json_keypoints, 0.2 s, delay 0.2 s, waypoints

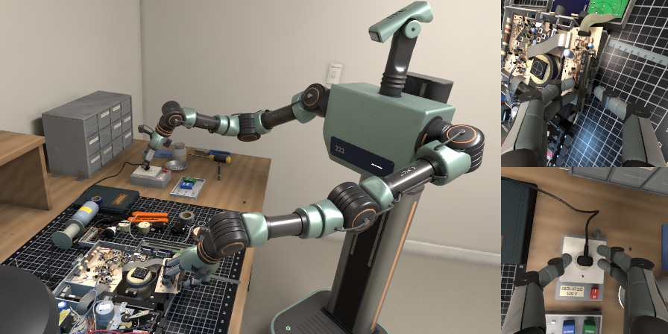R 539 -638 86, 28 -38 -88, -59 -79 16, 37, tips 0 -28 145, 12 26 146, -12 27 146. L 706 -41 43, 20 -49 -85, -82 39 -42, 28, tips 0 23 145, 12 -22 146, -12 -22 146. Camera 1020 545 668, -59 -69 -42, -79 61 10
{"right": {"points": [505.2, -591.9, 191.2, 555.9, -615.1, 81.3, 522.3, -660.5, 90.2], "thumb": [0.0, -27.6, 144.9], "index": [11.5, 26.1, 146.3], "middle": [-11.5, 27.3, 146.4]}, "left": {"points": [681.5, 17.4, 144.7, 686.1, -32.2, 32.9, 725.1, -50.8, 52.9], "thumb": [0.0, 23.0, 145.4], "index": [11.5, -21.8, 146.4], "middle": [-11.5, -21.8, 146.4]}}

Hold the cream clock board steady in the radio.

{"right": {"points": [511.0, -590.2, 204.2, 569.4, -613.7, 98.0, 528.9, -654.5, 100.4], "thumb": [0.0, -27.9, 144.9], "index": [11.5, 26.3, 145.9], "middle": [-11.5, 27.8, 146.2]}, "left": {"points": [682.1, 18.2, 144.5, 686.5, -31.3, 32.7, 725.7, -50.0, 52.7], "thumb": [0.0, 22.9, 145.8], "index": [11.5, -21.6, 146.1], "middle": [-11.5, -21.6, 146.1]}}
